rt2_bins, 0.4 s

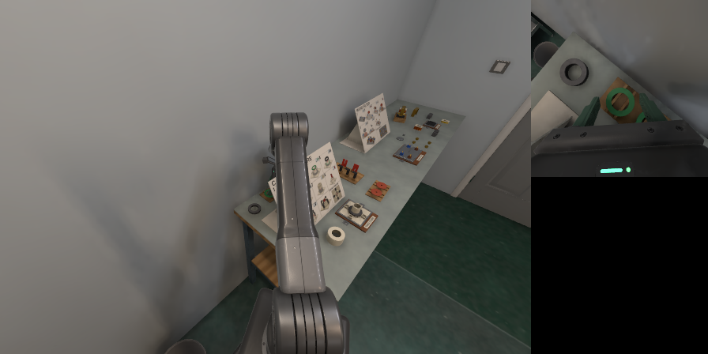R 667 260 54, -12 38 -92, 96 30 0, 71. Base. Camera -87 29 789, 72 24 -64, 32 -95 0

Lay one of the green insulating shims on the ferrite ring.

0 128 128 111 128 128 128 90 128 128 128
